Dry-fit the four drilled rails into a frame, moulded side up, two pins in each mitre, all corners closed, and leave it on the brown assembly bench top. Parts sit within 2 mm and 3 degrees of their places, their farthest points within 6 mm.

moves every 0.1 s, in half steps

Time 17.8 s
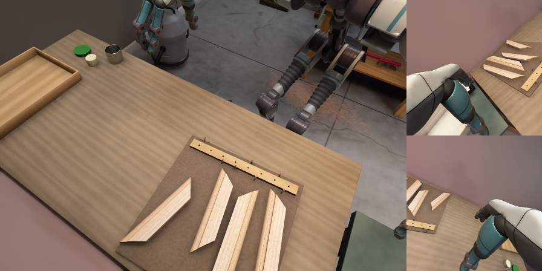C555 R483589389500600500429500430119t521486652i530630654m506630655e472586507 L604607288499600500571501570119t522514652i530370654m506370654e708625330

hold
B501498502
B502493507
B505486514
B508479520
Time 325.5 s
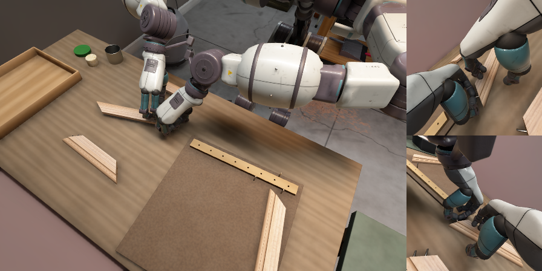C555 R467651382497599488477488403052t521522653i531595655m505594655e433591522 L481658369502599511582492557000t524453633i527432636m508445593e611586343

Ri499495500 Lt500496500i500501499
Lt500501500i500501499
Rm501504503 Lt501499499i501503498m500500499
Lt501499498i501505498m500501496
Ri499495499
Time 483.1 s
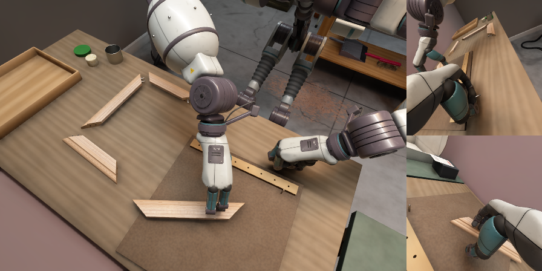C555 R513649310500599488498488401052t522521653i531594655m505594654e466562440 L563655333500600500599500487000t524450633i528434636m509446580e696586352

Ri498499501 L495490491
L496490493m500498499
Rm502502503 L498496492
hold
hold
hold
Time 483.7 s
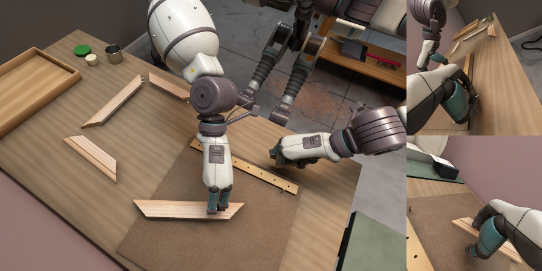C555 R514649310500599488498488401052t522521653i529594655m507594655e466562440 L563653332500600500599500487000t524450633i528434636m509444579e697585352

hold
Ri500499500
hold
Rm500503502
hold
hold
Rm499503503
hold
L494508494
hold
Ri501499501
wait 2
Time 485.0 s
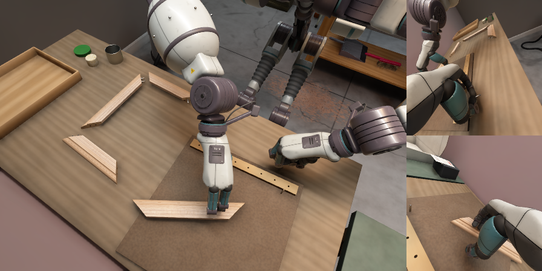C555 R514649310500599488498488401053t522521653i529594654m506594654e466562440 L563653333500600500599500487000t524450633i528434636m509444579e696585352

L497488490t502486493i502514491e501490502
L497468490t503482490i503518488e502484504
Rm499503503 L492448486502498499500t503482489i503518487e500474504
Ri501499501 L487446480504492498500t503481489i503519487
Rm498503503 L471460452505476497500
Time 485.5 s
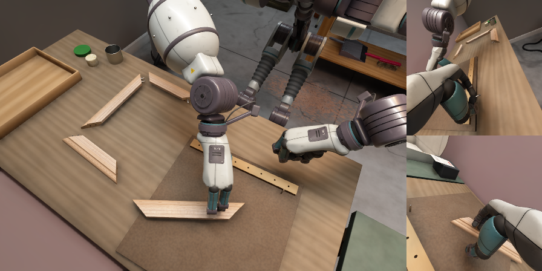C555 R514649310500599488498488401053t522521653i529594655m506594654e466563440 L563644332500600500599500488000t524450633i528433636m509444579e696581353

Ri502498501 L457486426506458494500
Ri502498500 L445508405508446493500e442466482
L441516396508440493500e428458480
L439520392508438493500e420464480
L439524392506436494500
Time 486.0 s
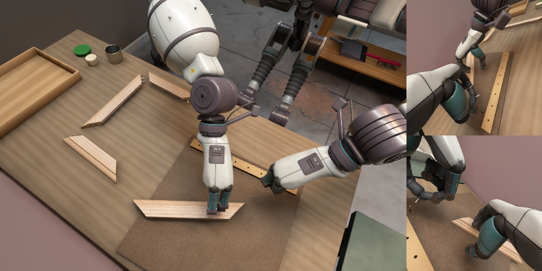C555 R514649310500599488498488401052t522521653i529594654m506594654e466562440 L550640310503600509593494535000t524450634i528433636m509444579e680572348

L441528396506438494500e417498477
L443532404506444494500
Ri503498501 L450552434504458495500
L458568466501474497500
L472574490497488499500
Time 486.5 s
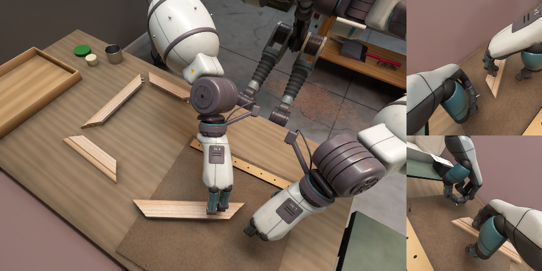C555 R513649310500599488498488401052t522521653i530594655m506594654e466562440 L538648292502599516570487570000t524450634i528433636m509444579e660573343

Rm498503503 L480568502497496499500e481512494
L488550502e487502498
L490532499e492506498
L495520496e497502499
Ri501499501 Le500500500
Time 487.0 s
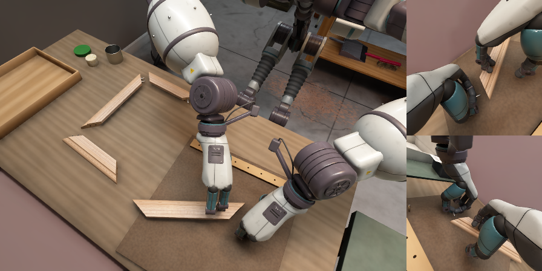C555 R513649310500599488498488401053t522521653i531594655m505595654e466563440 L535658294501599515569488572000t524450634i528433636m509444579e657575342

hold
Ri500499501m500503503
Ri500499500
Rm500503502
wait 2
Rm501503503
hold
Ri499498501m501502503
Lt504482490i504520486
L498512492
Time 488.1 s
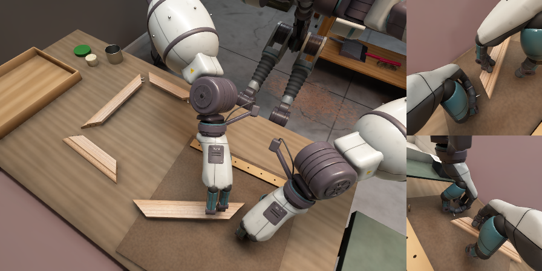C555 R513649310500599488498488401053t522521653i531594655m505595654e466562440 L535658294501599515569488572000t524450634i528433636m509444579e657575342

hold
hold
Rm502502503 L483504498
L471496502
Ri498498501 L476498502
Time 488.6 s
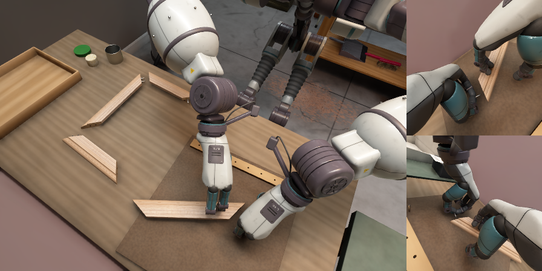C555 R513649310500599488498488401053t522521653i531594655m505595654e466562440 L533656295501599515569488572000t524450634i527434636m509444579e656575342

Ri498498500 L488504495
hold
hold
hold
L496510493
hold
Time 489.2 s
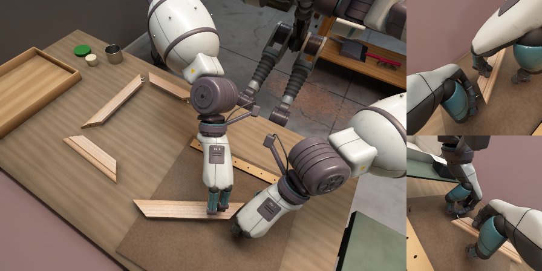C555 R514649310500599488498488401052t522521653i529594654m506594654e466562440 L532656295501599515569488572000t524450634i527434636m509444579e655574342

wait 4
Rm500502503 L494510494
L493510495
L494510497
Ri500498501 L494510497
L491508496
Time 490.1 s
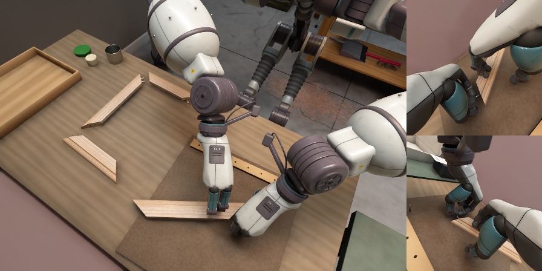C555 R514649310499599488498488401052t522521653i529594654m506594654e466562440 L531656296501599515569488572000t524450634i527434636m509444579e655574342

hold
L494508494
L496510493
Rm499502502 L497512495
hold
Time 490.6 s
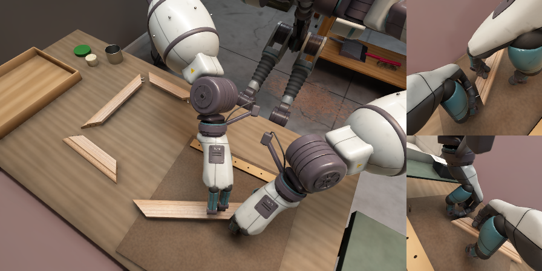C555 R514649310500599488498488401052t522521653i529594655m506594655e466562440 L531656297501599515569488572000t524450634i527434636m509444579e654574342

L494510494
Ri501498500
hold
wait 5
Ri502499501 L493510492
Rm499502503 L492510490
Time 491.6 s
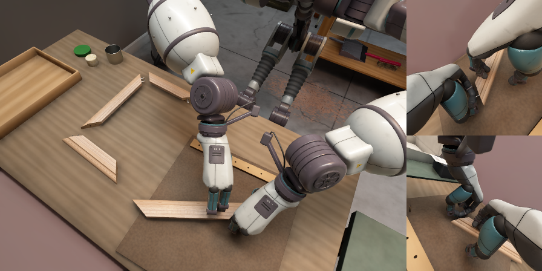C555 R514649310500599488498488401052t522521653i529594654m506594654e466563440 L530656297501599515569488572000t524450634i527434636m509444579e654574342

L492508490
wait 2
L494508494t504482490i505520485
L497508495
Rm498502503
hold
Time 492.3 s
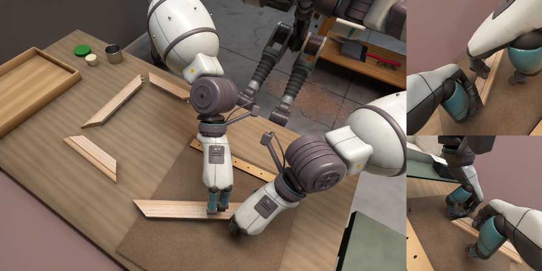C555 R514649310500599488498488401052t522521653i530594654m506594654e466562440 L530656297501599515569488572000t524450634i527434636m509444579e654574342

hold
L494510494
Ri502499501 L493510495
L492510498
hold
L492510498
L490510499
hold
hold
Ri503500501m497503503
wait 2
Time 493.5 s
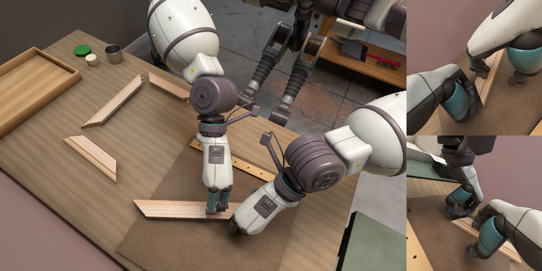C555 R513649310500599488498488401052t522521653i530594655m505594654e466562440 L530656297501599515569488572000t524450634i527434636m509444579e654574342

hold
Rm499503503
Rm500503503
Ri501501501
hold
Rm500503503
hold
Ri500501501m501503503
L490508499
hold
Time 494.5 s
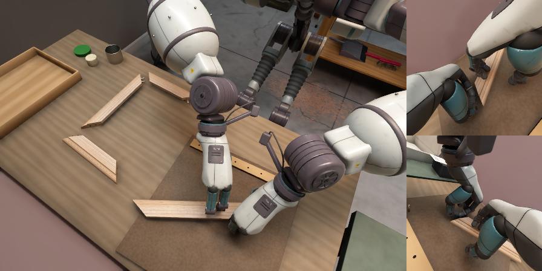C555 R513649310500599488498488401052t522521653i531594655m505594655e466562440 L530656297501599515569488572000t524450634i527434636m509444579e654574342

L491508500i505520484
Rm502503503
Ri499501501
Ri499502501
Rm502504502
hold
Ri499502500m501503502
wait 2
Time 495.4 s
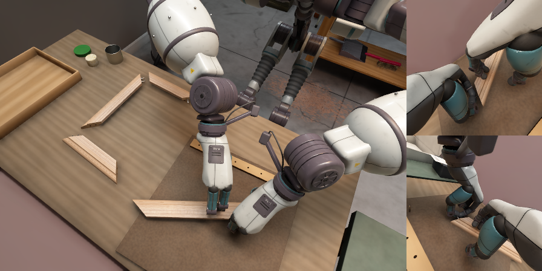C555 R513649310500599488498488401053t522521653i530594654m506596654e466562440 L530656297501599515569488572000t524450634i527434636m509444579e654574342

hold
R496566502m500501503
hold
Ri500502502
hold
Rm500501503 L489508497
Ri500503501 L488508500
Lt505483491i505520483
Rm500500502 L489510501
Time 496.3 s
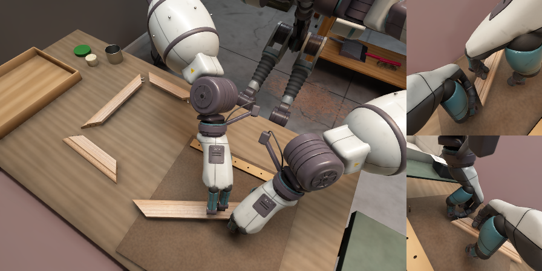C555 R513649310500599488498488401052t522521653i529593655m506595655e466562440 L530656297501599515569488572000t524450634i527434636m509444579e654574342

hold
Ri501504501 L488510500
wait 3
Ri501505501m499500502
hold
hold
L489508501
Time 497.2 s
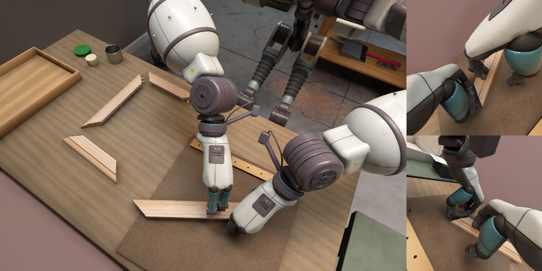C555 R513649310500599488498488401052t522521653i529593655m506595655e466562440 L529656298501599515569488572000t524450634i527434636m509444579e653574342

Rm499499502 L488508502e492488502
Le492488502
L486508503
Ri502506501
hold
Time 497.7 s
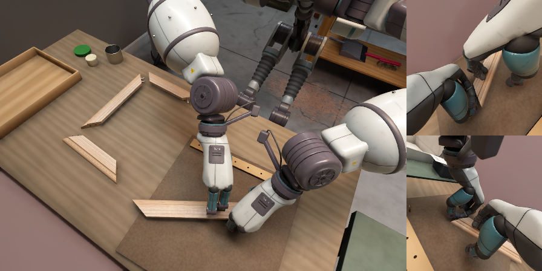C555 R513649310500599488498488401052t522521653i529594654m506595654e466562440 L529656298501599515569488572000t524450634i527434636m509444579e653573342

Rm499499501
hold
hold
Rm499498502
Ri503506501
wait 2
Ri502506501 L488508502
hold
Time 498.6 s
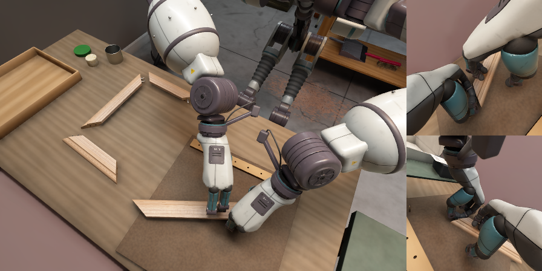C555 R514649310500599488498488401053t522521653i531596654m506595654e466562440 L529656298501599515569488572000t524450634i527434636m509444579e653573342

Ri501504501
L488508502
hold
Rm500498502 L488508502
Ri500503502
hold
hold
Ri500503501m500498502
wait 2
L492508498
Ri500502501 L494508494t504488494i504516488
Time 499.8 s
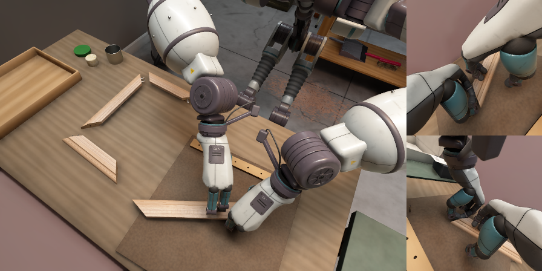C555 R514649310500599488498488401053t522521653i530595655m505594655e466562440 L529656299501599515569488572000t524450634i528434636m509444579e653573342

Lt501496498i501506496
Lt500501500i500499500
Ri499502500
Ri499501500 Lt500501500i500499500
L494510494t500502500i500499500
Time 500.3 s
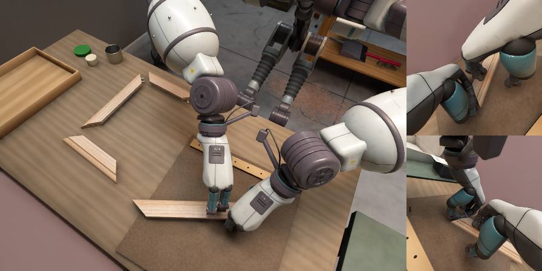C555 R514649310500599488499488401053t522521653i530595655m505595654e466562440 L528656299501599515569488572000t523451634i527433636m509444579e653573342

Lt500503500i499496500
Rm501497502 Lt500506499i499492499m500501504
Lt501506500i499490499m500502508
Ri499500501 Li499491499m500502509
Lt500502500m500501508
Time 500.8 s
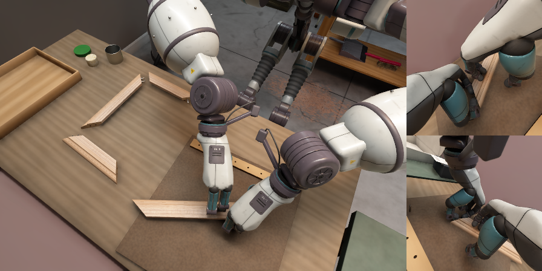C555 R514649310500599488499488401053t522521653i530595655m505595654e466562440 L528656299501599515569488572003t524458634i526423635m509446586e652573342

Ri499500500 Lm500500506
Ri499499500 Li500500499
Li500502500
Ri498499500 Li500503500m500500501
Li500504501
Rm501498502 L498508492
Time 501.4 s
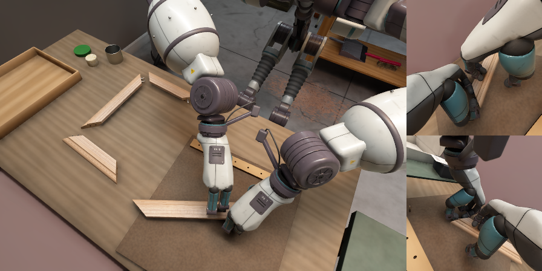C555 R514649310500599488499488401053t522521653i530595654m505594654e466562440 L528656299501599515569488572004t524459633i526423635m509446592e652573342

L500508488i500502500
Ri498499501m502498502 L505510484
Ri498498501 L507510480
L511510478
L509508479
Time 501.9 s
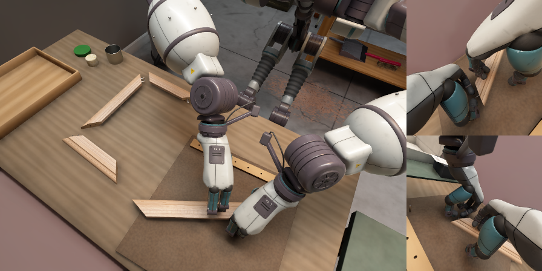C555 R514649310500599488499488401053t522521653i530595655m506594654e466562440 L530656297501599515569488572003t524458633i526425635m509446592e654574342

L507510483
hold
Ri498497500
L495508491
hold
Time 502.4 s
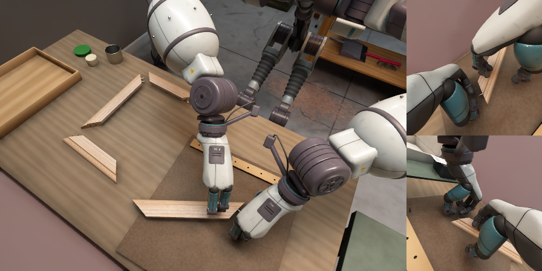C555 R514649310500599488499488401053t522521653i530595655m506594654e466562440 L532656295501599515569488572003t524458633i526425635m509446592e655575342

hold
Rm501499502
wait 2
Ri499496500 L499510498
L504512503
L506514506
Rm500500503 L507514508
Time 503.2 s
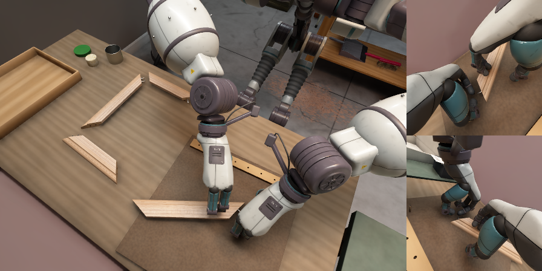C555 R514649310500599488499488401052t522521653i530595654m506594654e466562440 L533657297501599515569489572003t524458633i526425635m509446592e657575342

L506514506
L503512501e505496502
L497510499e501494502
Ri499496501 Le498496501
L493508495
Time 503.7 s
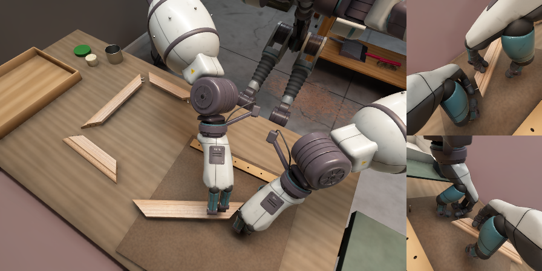C555 R514649310500599488499488401052t522521653i530595655m506594654e466563440 L534657299501599515569488572003t524458633i526425635m509446592e658574342

L493508495
Ri499495500m500501502
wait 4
L494510497
Rm500502502
L492510498
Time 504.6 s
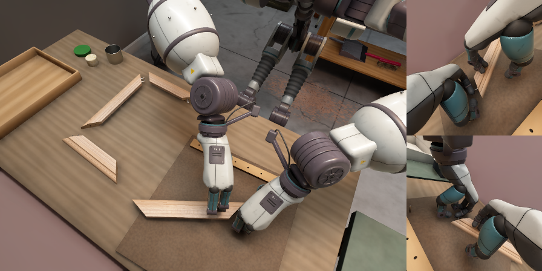C555 R514649310500599488499488401052t522521653i529594655m506594654e466563440 L534657299501599515569488572003t524458633i526424635m509446592e658574342

L490510499
L490510499
Rm501503502 L490510499
Ri500495499
hold
Li500501500
hold
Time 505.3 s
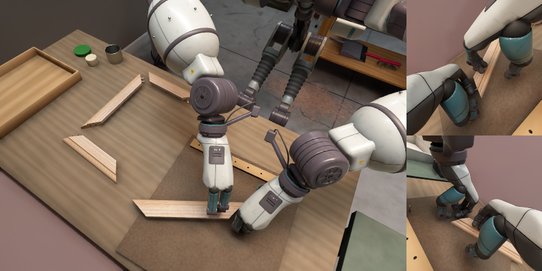C555 R514649310500599488498488401052t522521653i530595654m506594654e466563440 L534658300501599515568488572003t524458633i526424635m509446592e658574342

hold
L490508499
Ri499494501m500504504
L488508500
L489510501
L489510501
Ri500494500
Rm500505503
hold
hold
Li500502499
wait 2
Rm500506503
L489508501
hold
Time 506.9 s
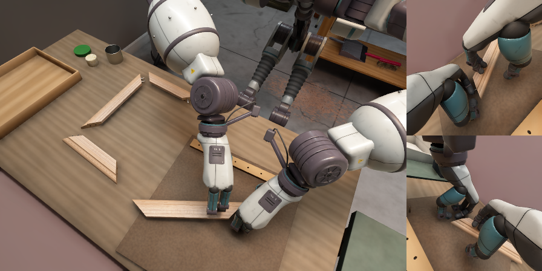C555 R514649310500599488498488401052t522521653i530594655m506594654e466563440 L533657300501599515568488572003t524458633i526424635m509446592e657574342

hold
L488510502
hold
Rm500507503
hold
Ri500494499
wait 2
Ri500493500
hold
Rm499508503
L490508499t500501500
L499504489
Rm500508504 L507494480
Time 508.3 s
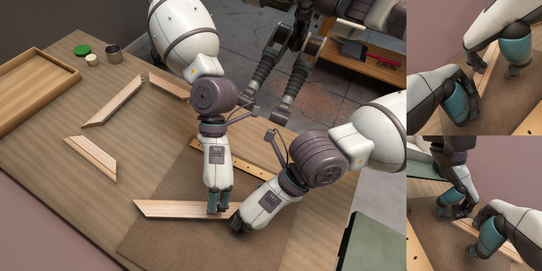C555 R514649310500599488498488401053t522521653i530595654m506594654e466563440 L533657300501599515568488572003t524459633i527425635m509446592e658574342

L511466478e515484506
L510440481499502498500i500499500e516472509
Ri500491500m499507504 L509428491493508499500e520466512
L512440500486516499500e530470513
L517464511473530497500e547492511
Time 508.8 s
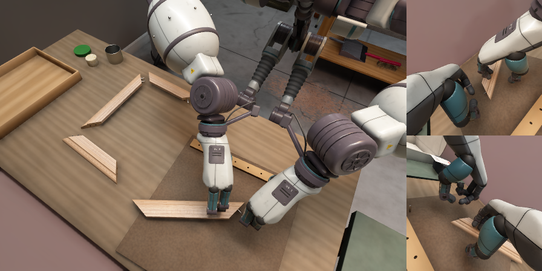C555 R514649310500599488498488401053t522521653i530595655m506595654e466562440 L537641298502600509573493568004t524459633i527425635m509446593e663568345

Ri499491500 L524488519461542496500i500499500e564518508
L531506524455548497500
L533510527453550498500
Ri500491499m499508503 L534512529451550497500
L533514527452550496500e580544518
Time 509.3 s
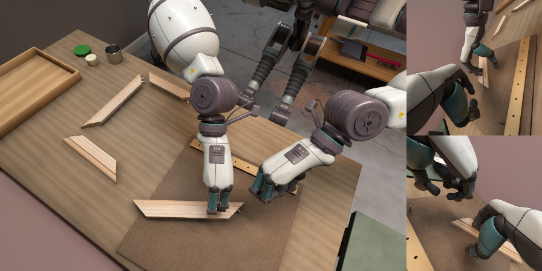C555 R514649310500599488498488401053t522521653i530595655m506594655e466563440 L546638305500594466594512531004t524459633i527424635m509446593e682573349

Ri500490499 L534514525453550498500e582550521
L535516522455550497500
Ri500490499 L531514519460542497500
L523514513470534498500
L515514506481524499500
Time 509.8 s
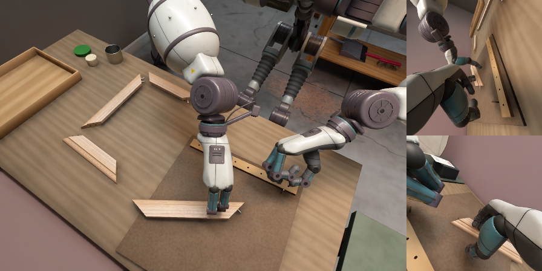C555 R514649310500599488498488401053t522521653i530595655m506594654e466562440 L554639311481574435598513486004t524459633i527424635m509446593e701582355

L507512501487516498500
hold
L496508493
Ri500489499
hold
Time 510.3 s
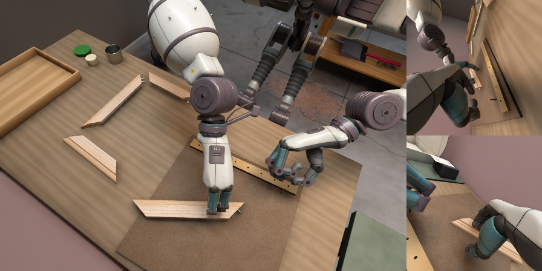C555 R514649310500599488498488401053t522521653i530595655m506594654e466562440 L556639312477570432597511479004t524459633i527424635m509446593e703583357

L495508491500500500500
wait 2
Ri501489499
hold
Rm500509504 L498516492
L499530489
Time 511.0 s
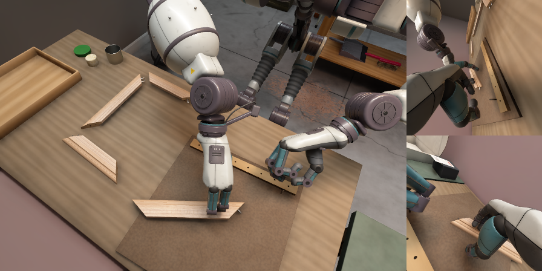C555 R514649310500599488498488401053t522521653i530595655m506594654e466562440 L556640312477570432597511478004t524459633i527424635m509446593e704584357

Ri500488499m499509504 L500546488
L502558487
L500560488e498518496
L499552489e498514496
L498538492
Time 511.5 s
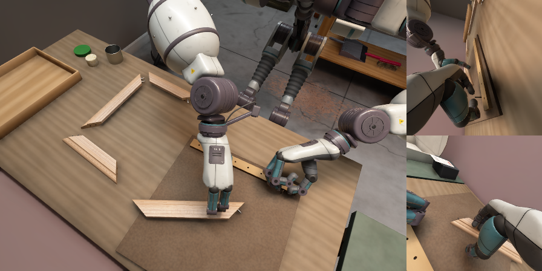C555 R514649310500599488498488401052t522521653i530595655m506594654e466562440 L557652311477570432597511478004t524459633i527424635m509446593e703589356

L500528491
L498516492
hold
Rm498510504
Ri500488498
hold
L495510491
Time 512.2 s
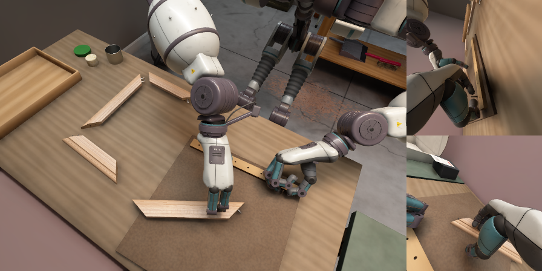C555 R514649310500599488498488401052t522521653i530594654m506594654e467562440 L557653311477570432597511478004t524459633i527424635m509446593e704590356

hold
Rm499511504 L496508493
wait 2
Ri500491500
Ri500492500
Lt501498500i500501500
Ri500493500 Lt500495500i500505500
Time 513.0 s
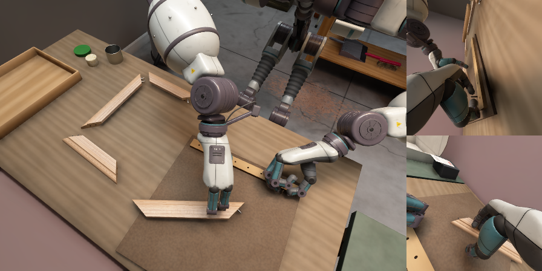C555 R514649310500599489498489401051t522521653i530592654m506595654e466562440 L557653311477570432597511478004t524459633i527424635m509446593e704590356

hold
Ri500494500 Lt500496500i501505500
Lt500497500i500505500
Ri500495500 Lt500497500i500505500
Lt500496500i500505500
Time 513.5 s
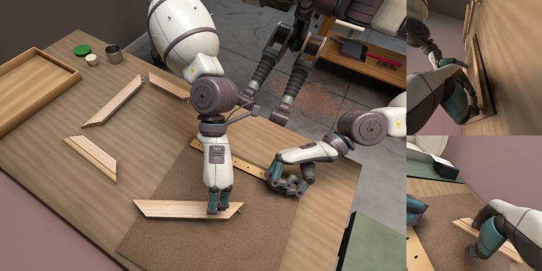C555 R514649310500599489498489401051t522521653i530592654m506595654e466563440 L557653311477570432597511478000t524453634i527432635m509446593e704590356

Lt500500499i500501500
Ri500496501m499509504 Lt501499498i501502498m500500499
Lt501498498m500501496
Ri500497501 Lt501496498i501503498
Lm500500496
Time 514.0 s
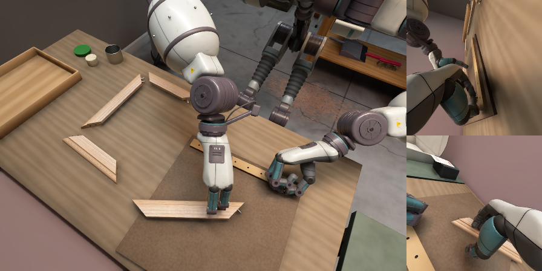C555 R514649310500599488498488401052t522521653i530592655m506595655e466562440 L557653311477569432597511478000t524452633i528433635m509447589e704590356

Ri500497500 Lm500500496
Ri500498500 Lm500500496
Rm499508503 Lm500500496
Ri500499500 L495508491i500503499m500500497
L495504491t501494498i501506498m500499497
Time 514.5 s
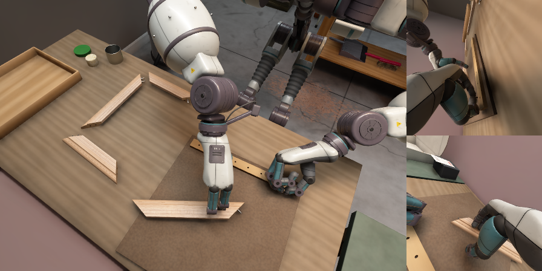C555 R514649310500599488498488401052t522521653i530592655m506595655e466562440 L557653311477570432597511478000t524452633i528433635m509446584e704590356

L495500491t501493497i501506497m500499497
Ri500499500m499507503 L495494491i501506497
Ri500500501 L495488491m500499498
L495480491t500497498i500503498m500499498
L496474493t500497499i500503499
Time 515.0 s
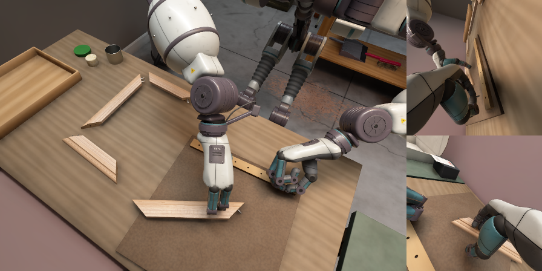C555 R514649310500599489498489401052t522521653i530593654m506595654e466562440 L557649311477569432597511478000t524451633i528434635m509445580e704588356

Ri500501501 L496474493502500499500m500499500
Rm500506504 L495480491m500500501
Rm500506503 L495494491
Ri500501501m500505503 L495504491
hold
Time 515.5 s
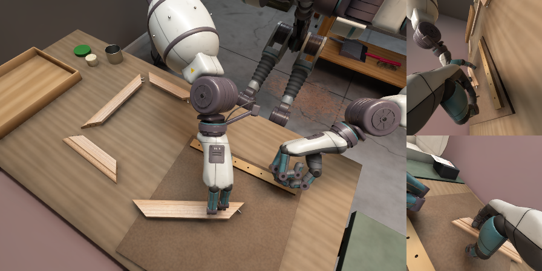C555 R514649310500599488498488401052t522521653i530593654m506596655e466563440 L557643311477570432597511478000t524451633i528434635m509445580e704586357

Ri500502501
hold
Rm499504503
Ri500503501
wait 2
Rm500503503
Ri500504501
L494508489
hold
Ri499505501
Rm500502503
hold
L494510489503498501500i501504498m500500501
Ri499506501m500501503 L489508483510492501500t501494497i501506496
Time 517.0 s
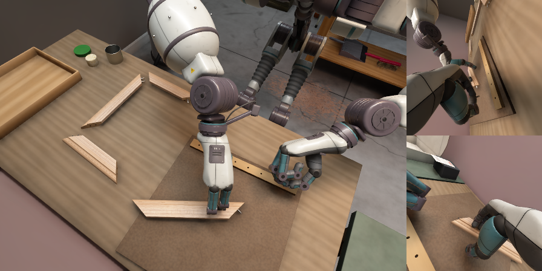C555 R514649310500599488499488401052t522521653i530593654m506596655e466563440 L557643311477570432597511479000t524451633i528434635m509445580e704586357

L480506477521484500500t501492496i501508495m500500499
L468504467530474502500e452474479
L460502460539466501500t501491496i502509495
Ri500507501 L453502453547460502500
Rm500500503 L451500447552456503500t501490495
